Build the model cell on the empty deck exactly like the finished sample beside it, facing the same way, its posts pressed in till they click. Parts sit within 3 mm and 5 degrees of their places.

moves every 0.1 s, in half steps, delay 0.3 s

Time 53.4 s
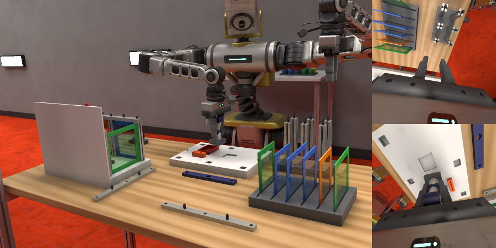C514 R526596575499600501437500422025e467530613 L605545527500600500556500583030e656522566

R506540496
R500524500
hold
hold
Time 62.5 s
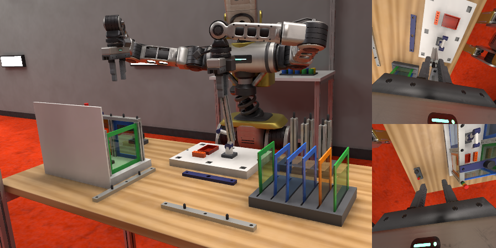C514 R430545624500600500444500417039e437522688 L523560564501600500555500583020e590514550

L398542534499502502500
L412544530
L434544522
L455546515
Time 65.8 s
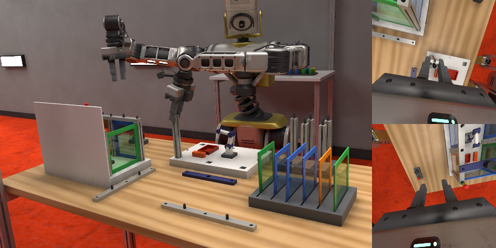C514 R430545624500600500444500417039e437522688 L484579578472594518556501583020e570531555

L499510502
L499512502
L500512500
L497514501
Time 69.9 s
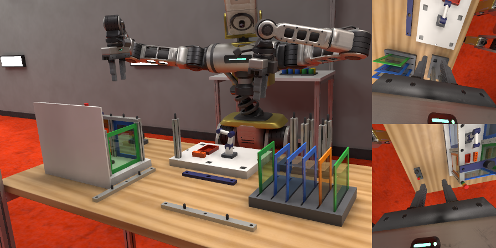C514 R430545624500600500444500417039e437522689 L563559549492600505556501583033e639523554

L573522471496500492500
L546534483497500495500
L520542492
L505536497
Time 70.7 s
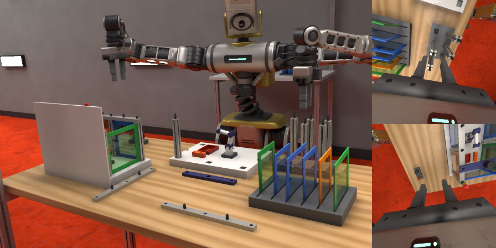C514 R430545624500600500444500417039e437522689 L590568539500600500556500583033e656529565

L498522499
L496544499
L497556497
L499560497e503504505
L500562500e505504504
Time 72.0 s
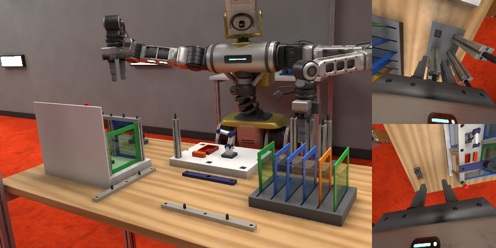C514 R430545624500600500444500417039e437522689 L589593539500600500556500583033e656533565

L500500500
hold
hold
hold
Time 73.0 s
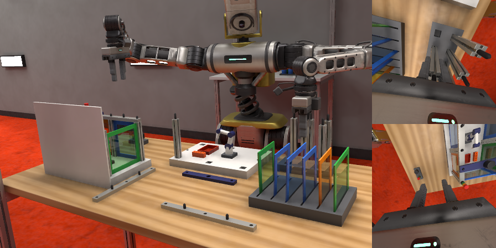C514 R430545624500600500444500417039e437522689 L589587539500600500556500583020e656532565

L420484575
L415490579e423486453
L412494580e410484453
L412496582e398480458
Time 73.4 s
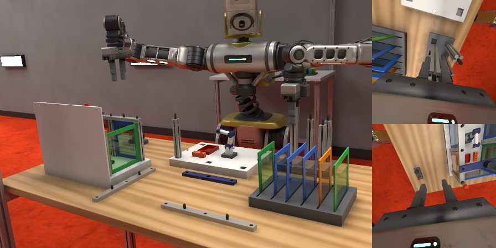C514 R430545624500600500444500417039e437522689 L578579549500600500556500583020e647530558

L412494582e385484464
L412494580e380486473
L412494580e375488484
L414494581e375484496
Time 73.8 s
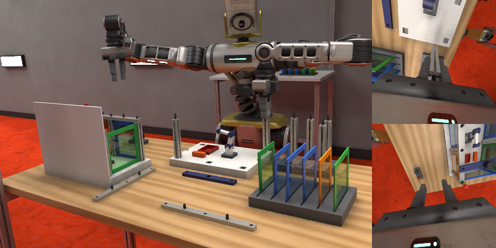C514 R430545624500600500444500417039e437522689 L559578567500600500556500583020e625526548

L414494581
L412494582
L412494582
L413494579
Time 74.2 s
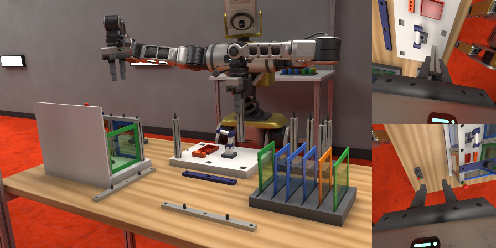C514 R430545624500600500444500417039e437522688 L539577585500600500556500583020e596523547

L419498572
L430504565
L446516548
L462528532
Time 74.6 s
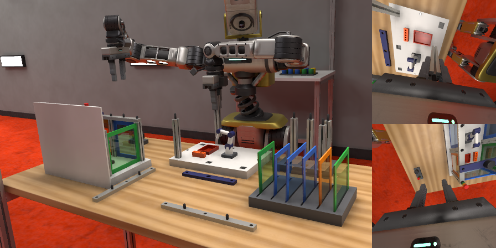C514 R430545624500600500444500417039e437522688 L520576602501600500556500583020e571521556

L482536515
L495538503
L500524500
hold
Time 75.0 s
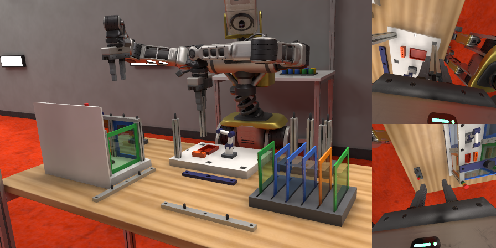C514 R430545624500600500444500417039e437522688 L509580612500600500556500583020e560523562

hold
L501500498
L501504498
L501510498
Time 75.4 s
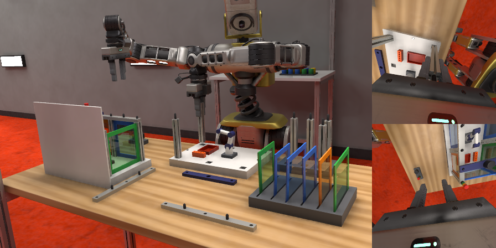C514 R430545624500600500444500417039e437522688 L509584612500600500556500583020e560525562

L501512498
L501510498
L500510500
L500510500
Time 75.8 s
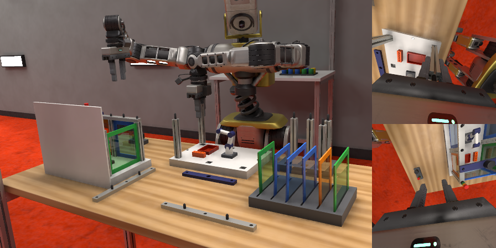C514 R430545624500600500444500417039e437522689 L509586612500600500556500583020e560526562

L500510500
L500510500
L500510500
L500512500
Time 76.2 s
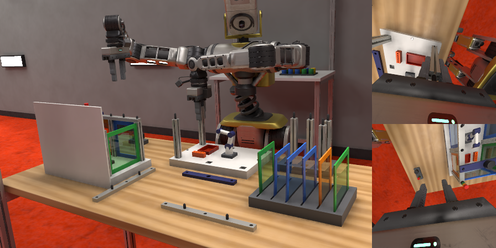C514 R430545624500600500444500417039e437522689 L509589612500600500556500583020e560527561

L500512500
L500510500
L500512500
L500516500
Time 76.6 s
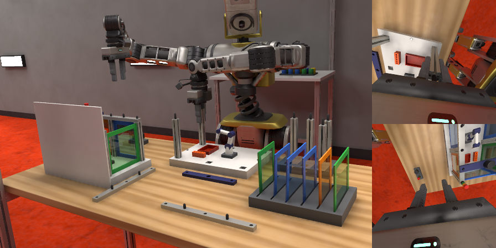C514 R430545624500600500444500417039e437522689 L509591612500600500556500583020e560528561

L500500500
hold
hold
hold
hold
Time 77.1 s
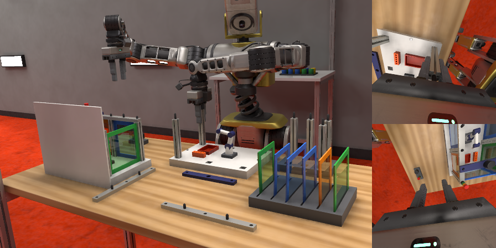C514 R430545624500600500444500417039e437522689 L509591612500600500556500583020e560528562

hold
hold
L500498500
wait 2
L501498498500500500514
L501498498500500500513
hold
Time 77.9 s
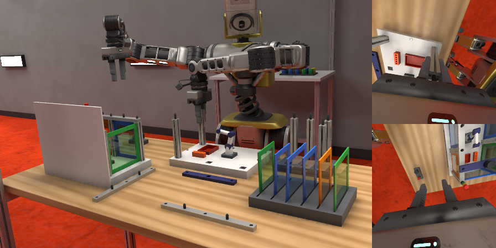C514 R430545624500600500444500417039e437522688 L509591612500600500556500583020e560528562

hold
L499488502
L500468500
L500442500
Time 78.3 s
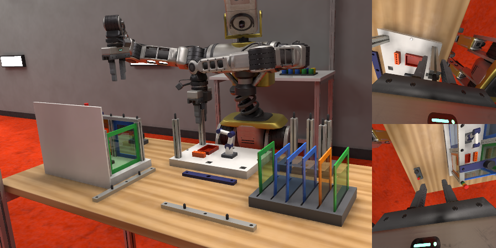C514 R430545624500600500444500417039e437522688 L509591612500600500556500583033e560528561

L500418500
L503414499
L506426494
L522444478
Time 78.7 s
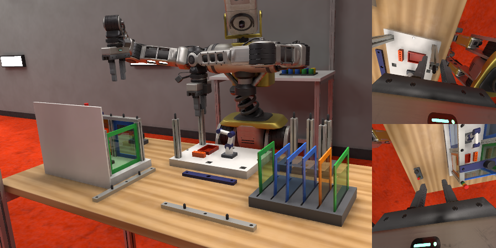C514 R430545624500600500444500417039e437522688 L509579612500600500556500583033e561522562

L545460458
L569474439500500500503
L583486427
L590494420
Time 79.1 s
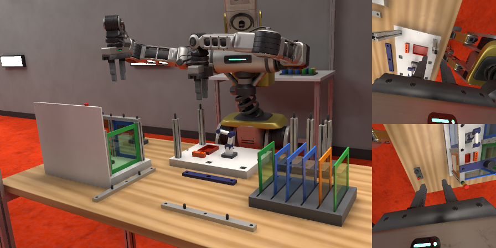C514 R430545624500600500444500417039e437522689 L514565607499600500556500583033e568516558

L592496419501500498500
L592494419
L592494419
L590496418
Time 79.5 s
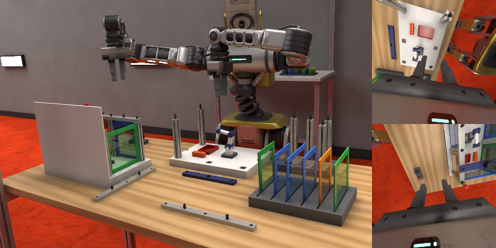C514 R430545624500600500444500417039e437522689 L534563590499600500556500583036e592518548

L591496416
L593494417e621512523
L592494419
L592494419
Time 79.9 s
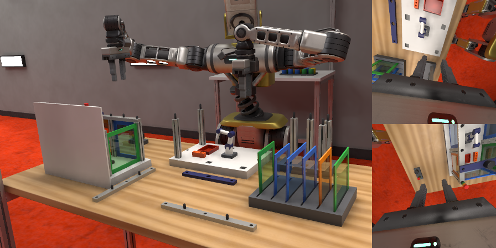C514 R430545624500600500444500417039e437522689 L554561572499600501556500583036e620523548

L590496418
L591496416
L591494416
L587496421
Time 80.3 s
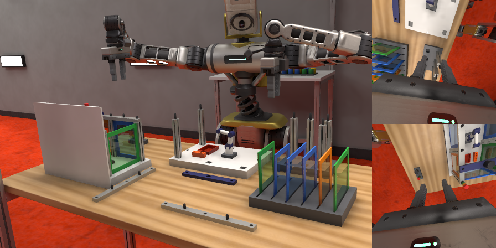C514 R430545624500600500444500417039e437522689 L575560555499600501556500583036e644527556

L581500428
L566510440
L549524455
L528534471
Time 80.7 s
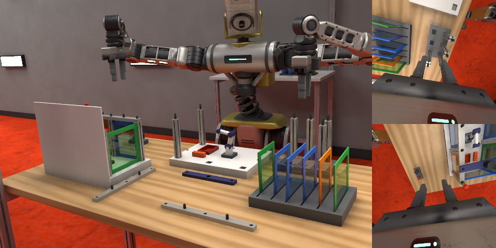C514 R430545624500600500444500417039e437522689 L594559538499600501556500583036e656529565

L510540489
L501534496
L500516500
hold
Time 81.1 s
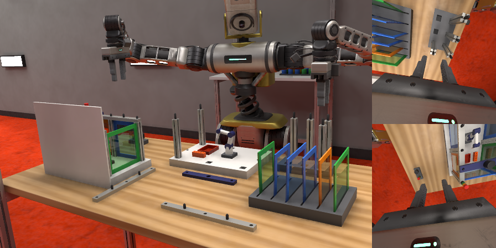C514 R430545624500600500444500417039e437522689 L601566531500600501556500583036e660531568

hold
hold
L498522499
L496544499
L498556499
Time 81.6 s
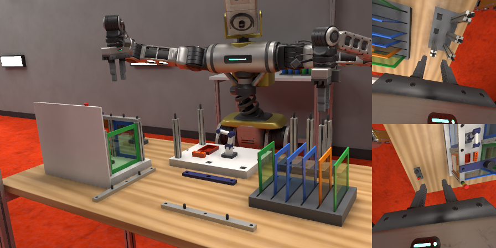C514 R430545624500600500444500417039e437522689 L601568531500600500556500583036e660532569

L500560500
L500562500
L500562500
L500556500
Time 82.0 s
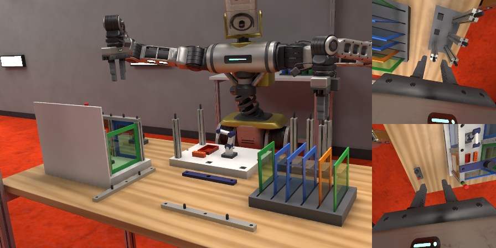C514 R430545624500600500444500417039e437522689 L601578531500600501556499583036e661534570

L500546500
L500526500
hold
hold
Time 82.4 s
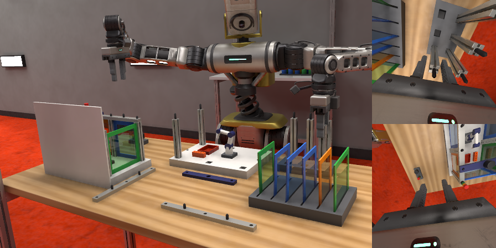C514 R430545624500600500444500417039e437522689 L601591531500600501556499583036e661536570

L500498500498500499464
hold
L500500500
hold
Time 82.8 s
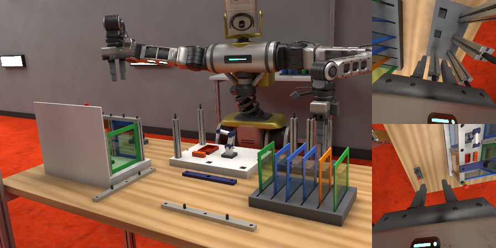C514 R430545624500600500444500417039e437522689 L601593531500600500556500583035e661536570

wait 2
L500480500
L498458499
L491448501e496486492
L479450508
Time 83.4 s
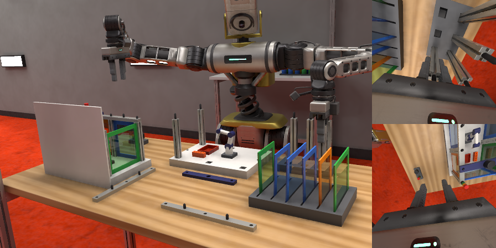C514 R430545624500600500444500417039e437522689 L601592531500600500556500583020e661536570

L450460517
L420472526
Re501500498 L399482532e434496444
L392490534e422494443
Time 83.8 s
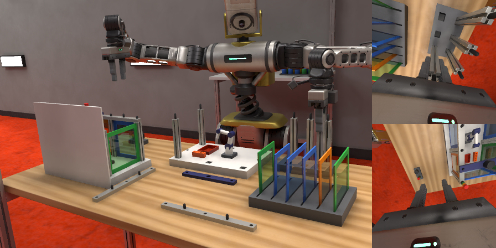C514 R430545624500600500444500417039e437521689 L597582532500600500556500583020e658534567

L389492535e414494448
L389494537
L389494537
L387492534
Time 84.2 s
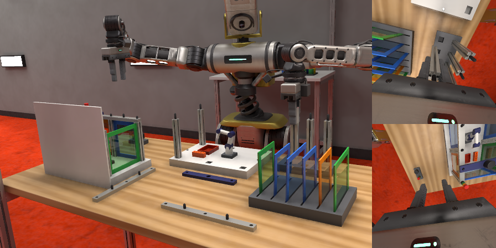C514 R430545624500600500444500417039e437521689 L575578539501600500556500583020e641533554

L389492535
L389492537
L389494537
L391494536
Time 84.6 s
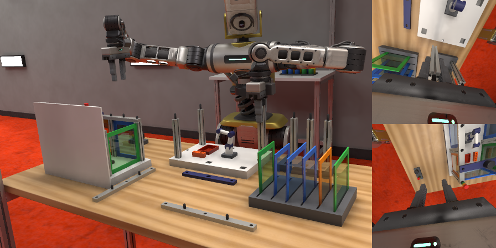C514 R430545624500600500444500417039e437521689 L550577547501600500556500583020e618532546

L401498532
L413504528
L434516520
L456528513
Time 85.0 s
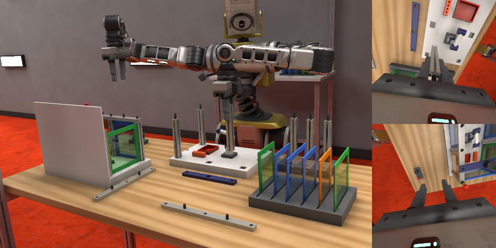C514 R430545624500600500444500417039e437521689 L525575555501600500556500583020e593531547

L479538506
L496538501
L501522498
hold
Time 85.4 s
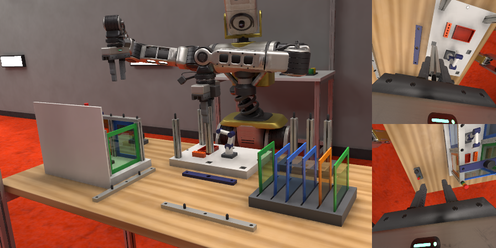C514 R430545624500600500444500417039e437521689 L512580559501600500556500583020e583533549

L500500500
hold
hold
L502504501
L501510503
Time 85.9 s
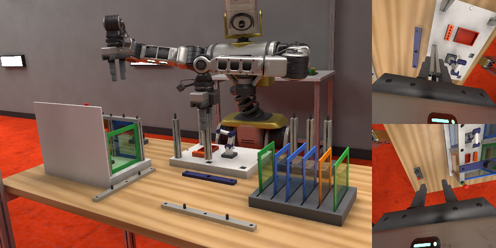C514 R430545624500600500444500417039e437521689 L512584559500600499556500583020e583535549

L502512501
L500510500
L500510500
L500510500
L500510500
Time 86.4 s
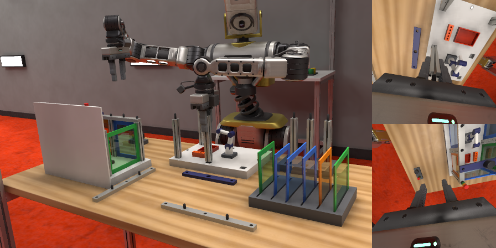C514 R430545624500600500444500417039e437521689 L513586559500600500556500583020e584536549

L500510500
L500510500
L500510500
L500512500
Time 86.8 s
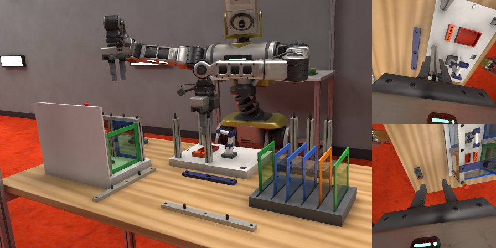C514 R430545624500600500444500417039e437521689 L512589559500600499556500583020e584537549

L500512500
L500512500
L501514503
L501520503
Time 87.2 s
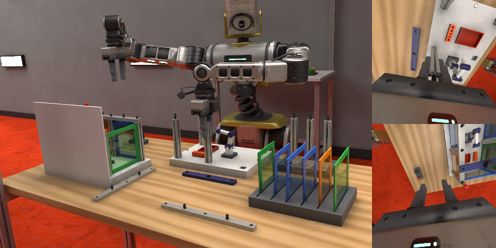C514 R430545624500600500444500417039e437521689 L512591559500600500556500583020e584538549

L500500500
hold
hold
hold
hold
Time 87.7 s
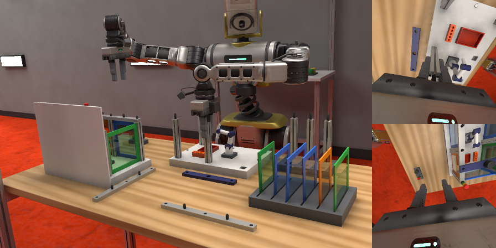C514 R430545624500600500444500417039e437522689 L512591559500600500556500583020e584538549

hold
L500500500500500500514
L499500502500500500513
hold
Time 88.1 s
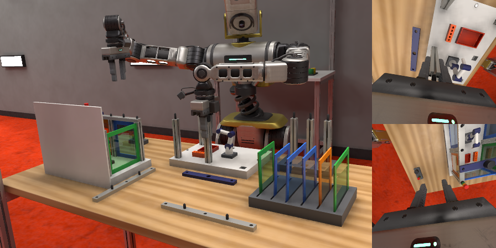C514 R430545624500600500444500417039e437521689 L512591559500600500556500583020e584538549

L500500500
L501496498
L500478500
L500452500
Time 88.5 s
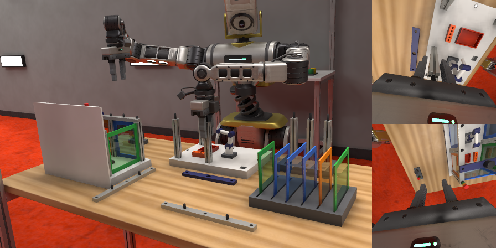C514 R430545624500600500444500417039e437521689 L512591559500600500556500583033e584538549

L500424500
L502408501
L510416501
L523434499
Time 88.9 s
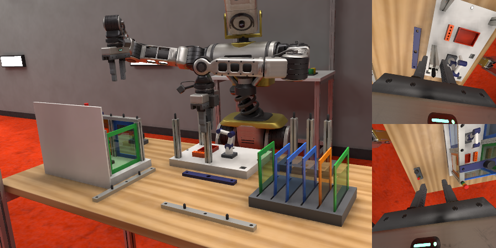C514 R430545624500600500444500417039e437521689 L512581559500600500556500583033e583533549

L558454498e552460490
L590468500501500498503e587464485
L614478500
L625486499
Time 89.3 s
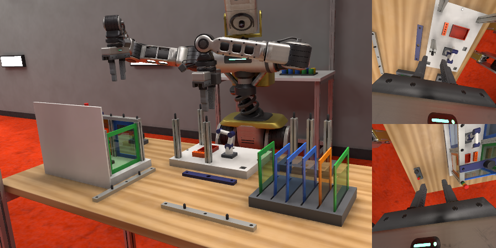C514 R430545624500600500444500417039e437522689 L519566559500600499556500583033e589524548

L627490498
L626490500
L628490500
L629490499
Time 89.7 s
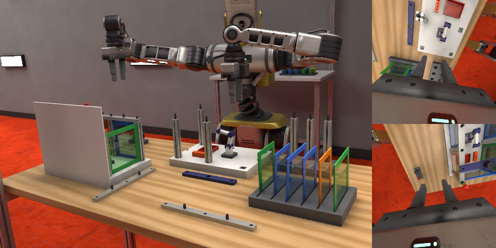C514 R430545624500600500444500417039e437521689 L545562559500600499556500583036e614523547

L623494499
L609500500
L585514499
L559526499
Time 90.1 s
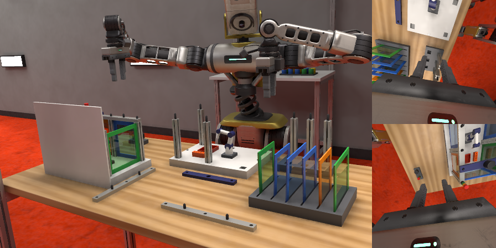C514 R430545624500600500444500417039e437521689 L573560559500600500556500583036e641526555

L532538500
L511540499
L500526500
L500510500
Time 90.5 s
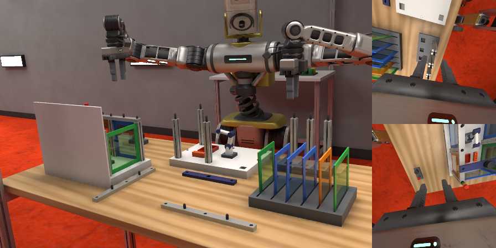C514 R430545624500600500444500417039e437521689 L587565559500600500556500583036e655529564

hold
hold
L498520499
L498542499
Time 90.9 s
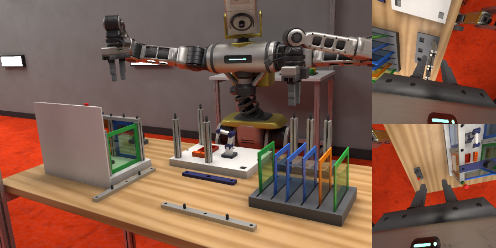C514 R430545624500600500444500417039e437521689 L587568559501600500556500583036e656530565

L500556500
L500560500
L498562499499500502500
L498560499e505506504
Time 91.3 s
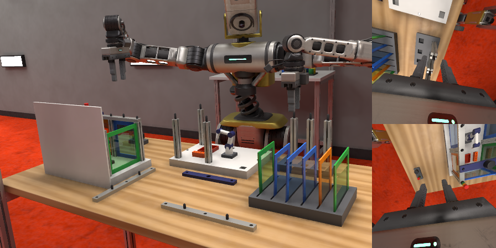C514 R430545624500600500444500417039e437521689 L587576559501600500556499583036e657533566

L500554500
L501544498
L502526501
L500508500
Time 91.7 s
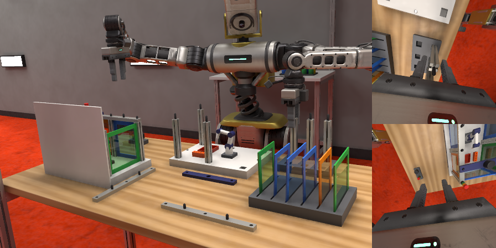C514 R430545624500600500444500417039e437521689 L586589559500600500556500583036e658535566

hold
L500500500500500500464
hold
hold
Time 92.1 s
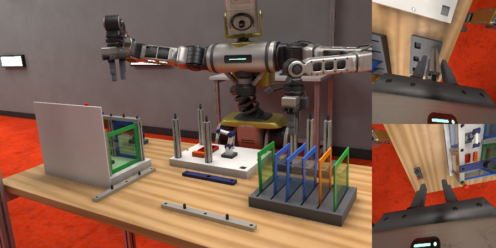C514 R430545624500600500444500417039e437521689 L586593559500600500556500583036e658536567

hold
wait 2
L500476500
L497454501
L489446509
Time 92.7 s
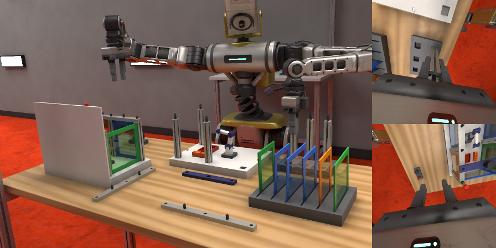C514 R430545624500600500444500417039e437521689 L586593559500600500556500583020e658536567

L473448518
L446458537
L420472556
L404482567e384486432
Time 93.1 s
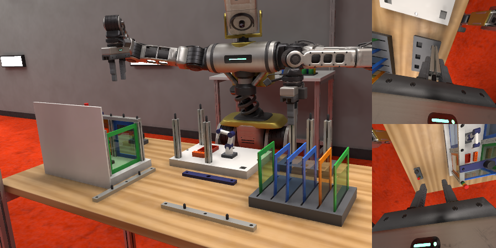C514 R430545624500600500444500417039e437521689 L584582561500600500556500583020e655533564

L398488572e366482439
L398490574e353486453
L400490572e351488472
L403494569e363488486
